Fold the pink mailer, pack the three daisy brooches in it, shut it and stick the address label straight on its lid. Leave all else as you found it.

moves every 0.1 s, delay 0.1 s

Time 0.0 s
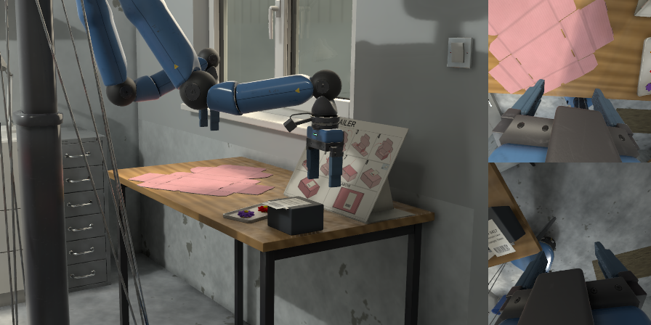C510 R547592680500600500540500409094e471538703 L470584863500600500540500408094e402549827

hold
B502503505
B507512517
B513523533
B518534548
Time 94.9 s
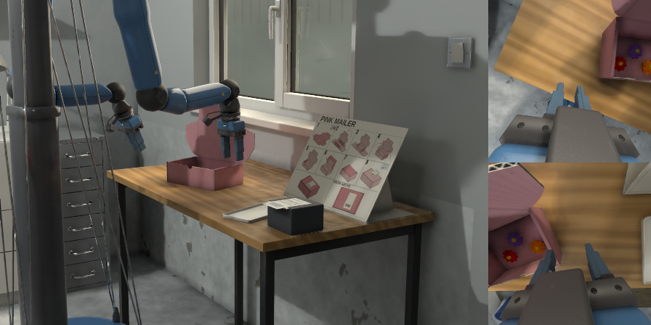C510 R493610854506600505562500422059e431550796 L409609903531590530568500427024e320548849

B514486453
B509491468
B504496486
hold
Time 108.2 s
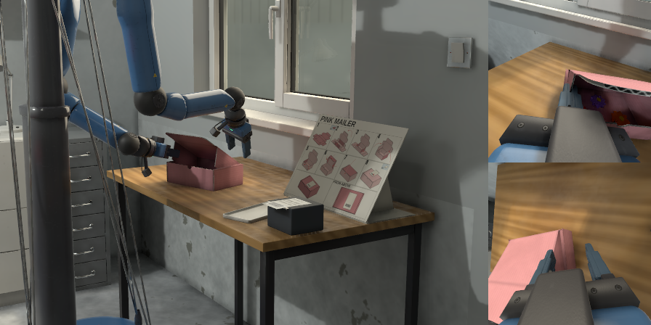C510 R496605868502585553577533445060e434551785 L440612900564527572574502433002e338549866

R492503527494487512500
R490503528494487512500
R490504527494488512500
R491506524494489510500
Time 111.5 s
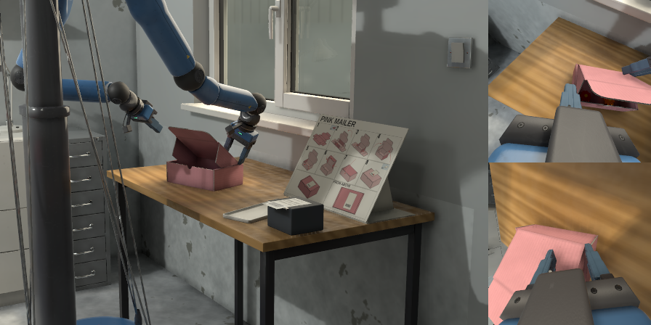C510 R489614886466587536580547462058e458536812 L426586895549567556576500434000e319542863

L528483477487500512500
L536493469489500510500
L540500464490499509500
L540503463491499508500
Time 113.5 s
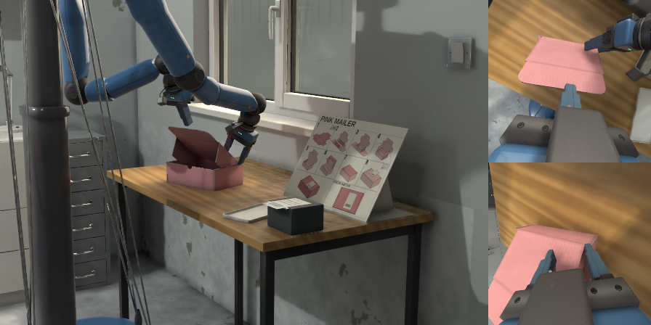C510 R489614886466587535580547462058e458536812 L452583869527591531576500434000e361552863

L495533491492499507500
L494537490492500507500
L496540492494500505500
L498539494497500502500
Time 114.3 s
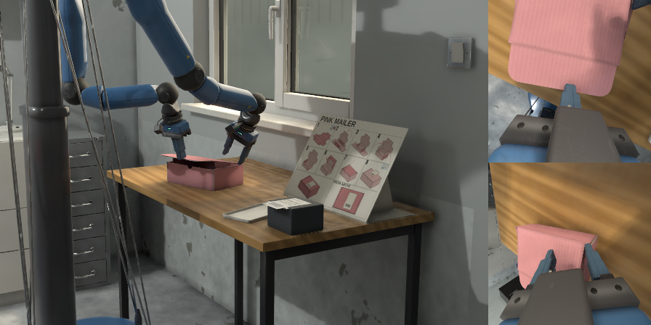C510 R489614886467587536580546462058e458536812 L446613861518596521576500435000e358552864

L500534499
L501532500
L502529501
L500528501
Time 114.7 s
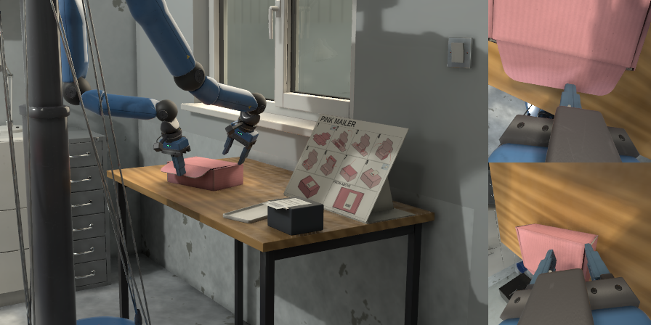C510 R489614886466587536580546461058e458536812 L446626861519596522576500435000e360552863

L500526501
L502522502
L506512505
L508503508
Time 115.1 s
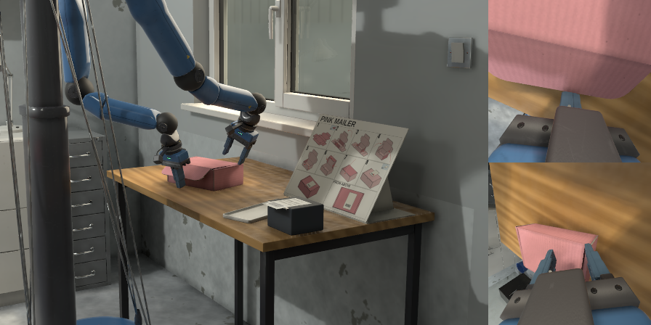C510 R489614886467587536580546462058e458536812 L446635861518596521576500435000e362552863

L508496508
L508489507
L509482507499500501500
L510478508498500501500
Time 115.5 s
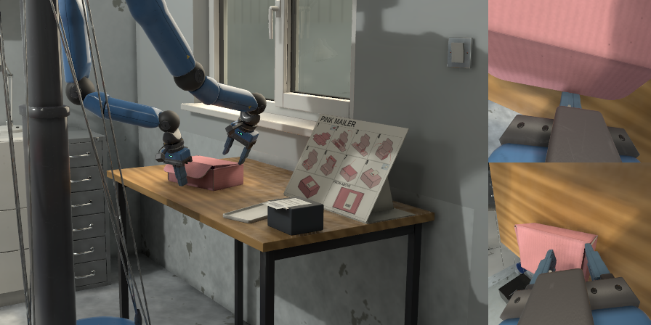C510 R490614886467587536580546461059e458536812 L448631864517596521576500435000e362552863

L511476508497500502500
L511477509496500504500
L511479508495500504500
L511481508496500503500
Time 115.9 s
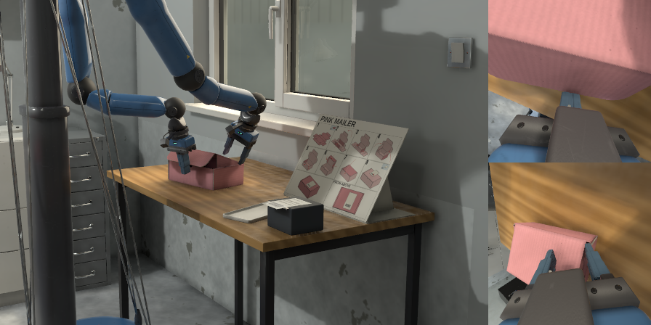C510 R490614886467587536580546462059e458536812 L451621867513598515576500435000e365552863

L511486509497500503500
L512491510497500503500
L513495512498500502500
R497512497499500500500 L513496512
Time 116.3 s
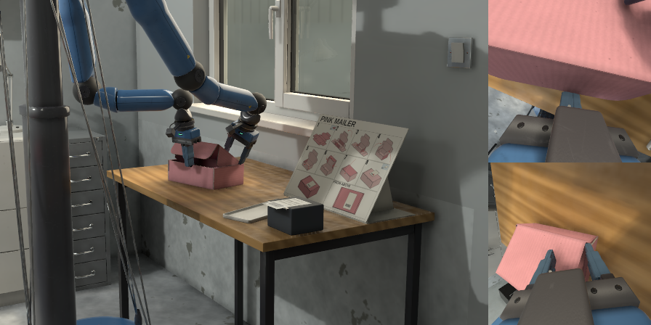C510 R490614887467587536580547462059e458536812 L453617870509599511576500435000e368552863

R496514497497499496500 L510497509
R495515497495499491500
R494517496494499489500
R492516496494498490500 L502497501
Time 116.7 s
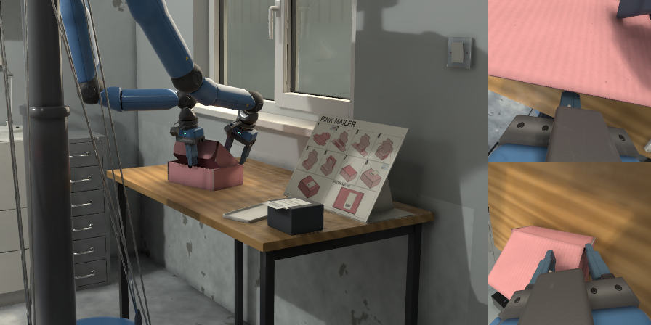C510 R490615888474591534583539459060e456537811 L455617872508599511576501435000e371552863

R492515495495498493500 L494495495501500498500
R494515495496498494500 L484492490502500497500
R494515495495498493500 L472487491503500497500
R493516494493498491500 L466483496503500498500
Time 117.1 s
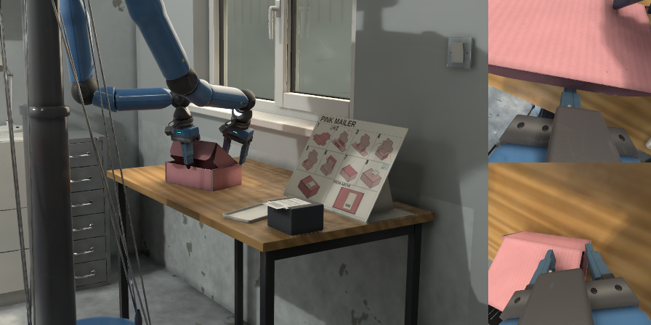C510 R490616888486595528587526457060e451539811 L449614868512598513576500435000e362552863

R493517494493498489500 L468484500502500498500
R495519495492499487500 L476486502502500499500
R496518496492500487500 L487492501501500500500
R496518496494500490500
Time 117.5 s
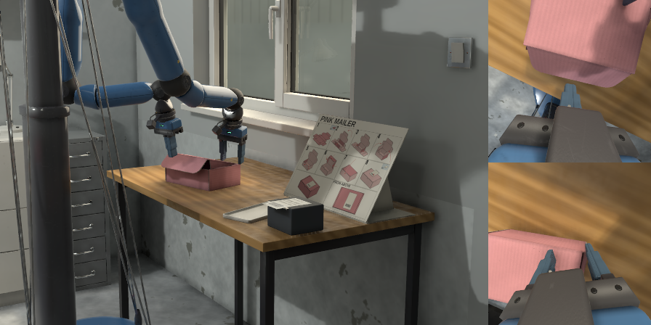C510 R489618888503598519590505457060e446541812 L437608868514598516576500435000e350552864

R496517496495500493500
R497517496496501496500
R497517496497501497500
hold
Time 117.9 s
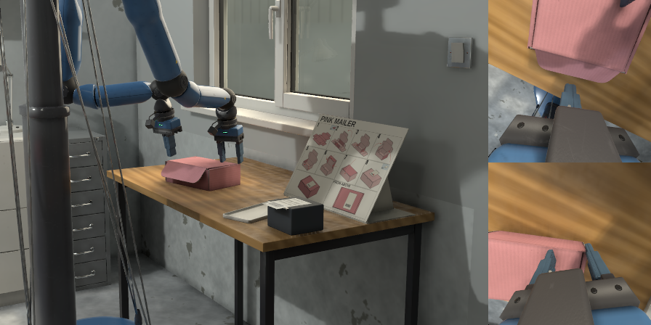C510 R489618888510598516590498457059e444541812 L438608868514598516576500435000e350551864

hold
hold
hold
hold
hold
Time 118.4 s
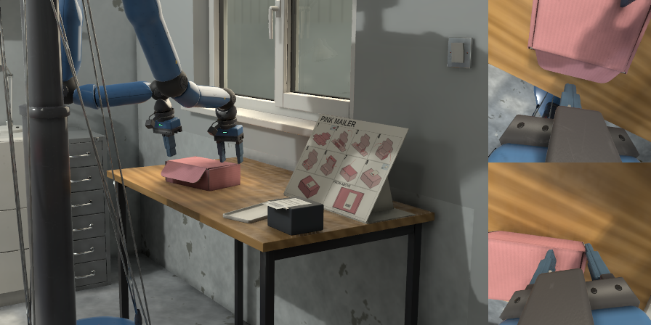C510 R489618888510598516590498457059e444541812 L438608868514598516576500435000e350552864

L500501502
hold
hold
hold
R495510494500502502500 L503509494501502499500
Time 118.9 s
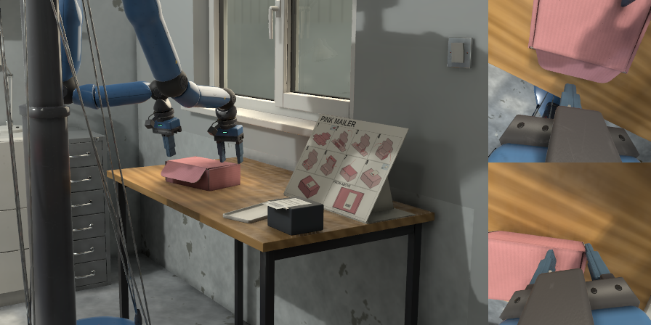C510 R489618888510598516590498457059e444541812 L437608868514598516576500435000e350551864

R492503492502503506500 L505518487503504497500
R492493491505504510500 L505521484503505497500
R492485491507504514500 L504519483503505497500
R496483494509503515500 L503511488
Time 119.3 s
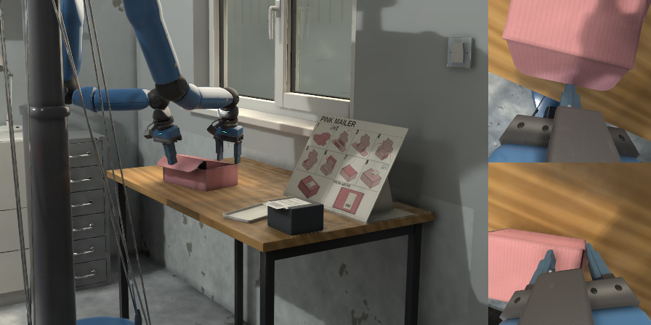C510 R485615885495597522587515453060e444544806 L439617862519596519572500430000e350552865

R498488496509502516500
R500492497509501516500
R502495499509500516500
R503498499509500516500
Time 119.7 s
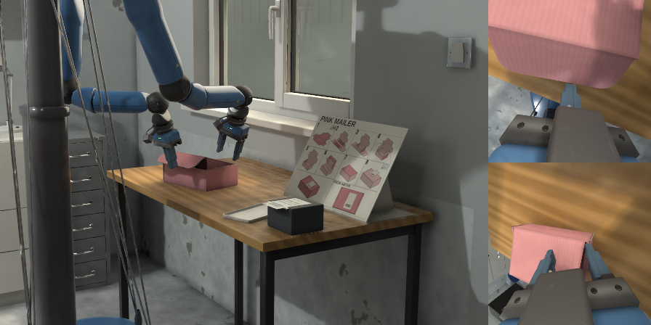C510 R485611883476591534580539455060e447543804 L440617860519596520571500430000e351552865

R503499499508500514500
R502504499506500510500
R501510499504500506500
R500510499502500503500
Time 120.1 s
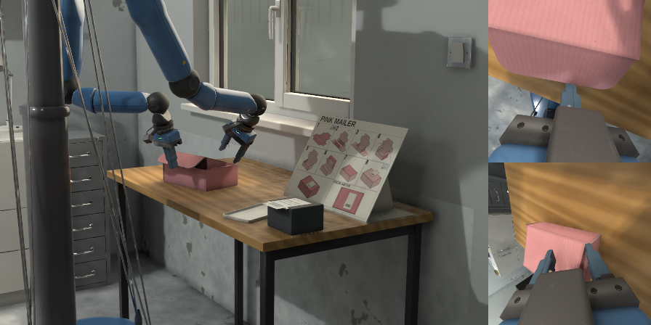C510 R486613883459580544571558460060e455540805 L440617860519596520571500430000e350552865

R500506500
R500504500
R499506500
R499508500
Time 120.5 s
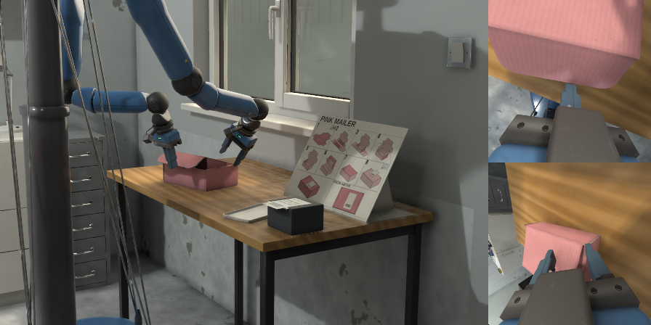C510 R486614883458579544570559461059e456539806 L439617860519596520571500430000e351552865

R499509500
R499509500 L501501501
hold
hold
hold
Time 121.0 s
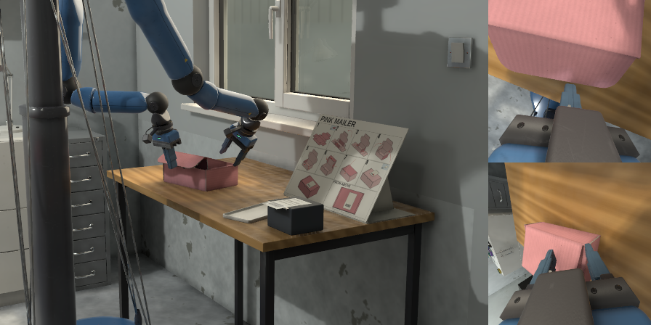C510 R486614883458580544570559460058e457539807 L439617860519596520571500430000e350552865

L502505501500501500500
L502509502
R499509500 L503508503500501500500
L505506504
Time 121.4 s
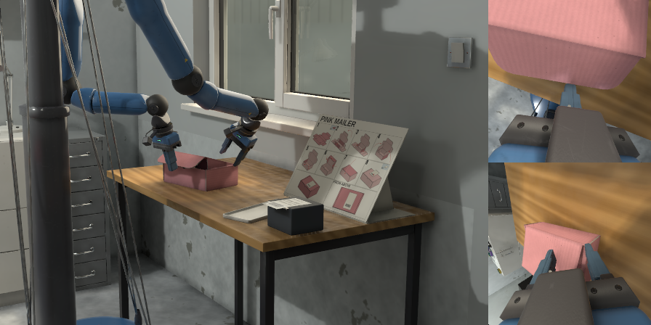C510 R486614883458580544570559460058e457539807 L439620861520596520570500429000e351552865

L507503506499500501500
L508500508498500502500
L510498510498500503500
L512497511497500503500
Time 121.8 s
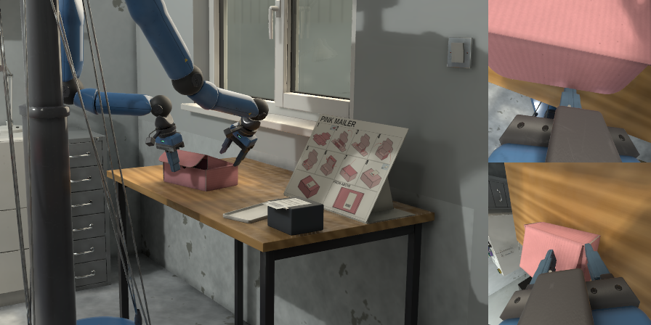C510 R486614883458580544570559460058e457539807 L442620863518597518570500429000e353552864

L514495512497500503500
L514494512497500503500
L513495512497500503500
L513496511497500503500
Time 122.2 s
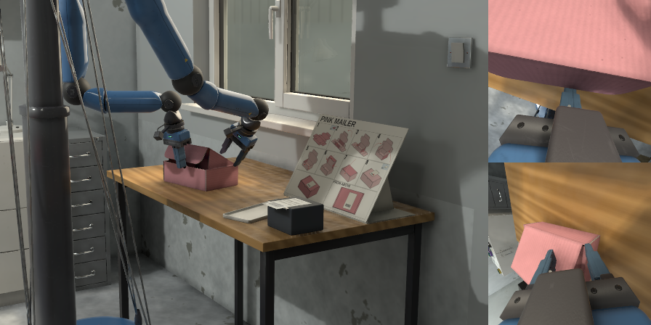C510 R486614883458580544571559460058e457539807 L447618868514598513570500429000e359552863

L512498510497500503500
L511500509498500502500
L510500508
L508500507
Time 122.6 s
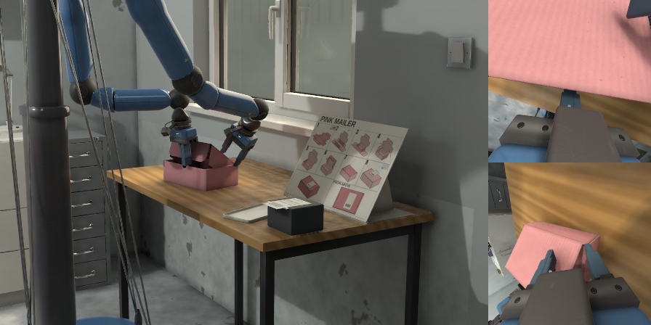C510 R487614883459580544571559460058e457539807 L451617872510599510570500429000e365552863

hold
hold
hold
R497510501497500496500
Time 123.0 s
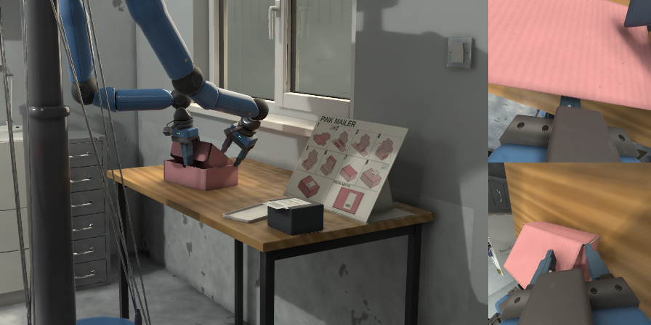C510 R487614883459580544571559460058e457539807 L452617873510599510570500429000e367552863

R496512501494500491500
R495512501494500489500
R496513501494499490500
R496513500494499491500 L503500501
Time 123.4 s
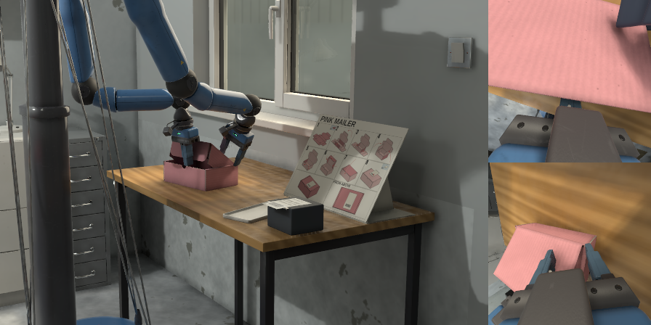C510 R486615884471588537578544455060e451541806 L452618873510599510570500429000e367552863

R495513500495499491500 L503500501501500499500
R495513499495499491500 L502499500502500498500
R494514499495499491500 L500499499502500497500
R494513499495500492500 L500499500502500497500
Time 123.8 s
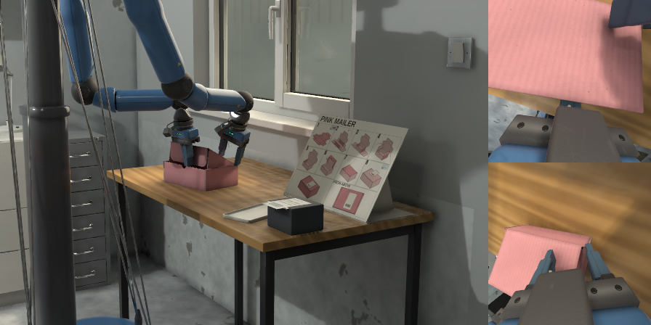C510 R486616884483593531583531453059e447543806 L452617872512599512570500429000e365552863

R495513499495500494500 L500501501
L501501501501500499500
hold
hold
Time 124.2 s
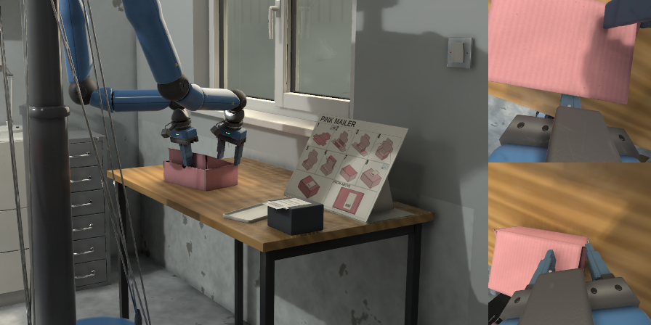C510 R486617884489595528585524452059e446543806 L451617872514598513570500429000e364552863

R495511498499500500500 L490498495
R495511498498500499500 L478495490
R495512499497500497500 L469488494
R495513499496500495500 L464483501501500500500
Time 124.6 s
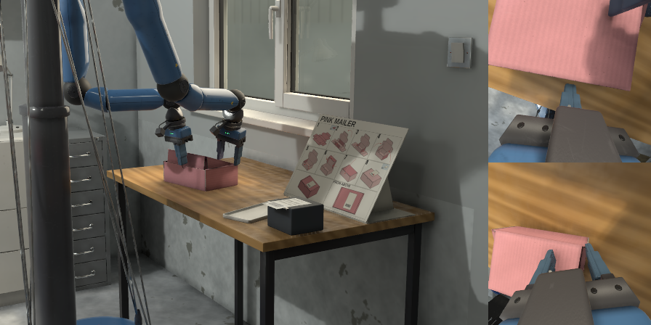C510 R486617884492596526586520452060e445543806 L443614869514598514570500429000e355552863

R495514499495500494500 L467483504501500499500
R495514499494500493500 L475487504
R495515499495501493500 L487493503
R495515499496501494500
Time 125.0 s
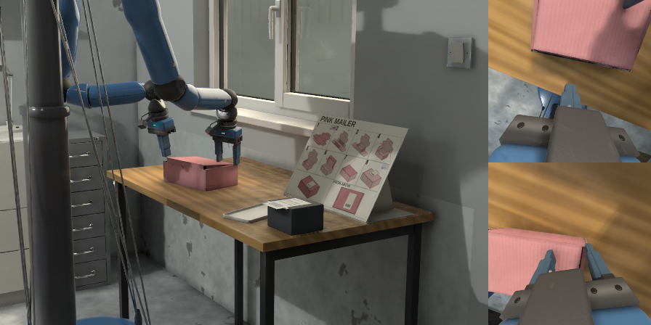C510 R485618884503598519587506451060e443543807 L432608870515598515570500429000e344551863

R495515498496500496500
R495514498496500497500
R496515499497501497500
R496516498497500497500
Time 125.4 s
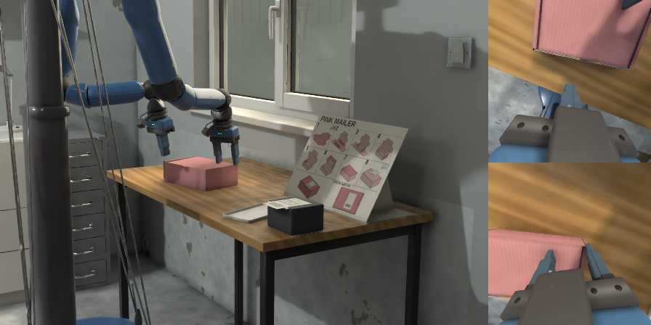C510 R485618884511598515587497451059e441543808 L432608870515598515570500429000e343550863

hold
hold
R497503498 L504493514501502499500
R498489496499501499477 L507485526501504498500
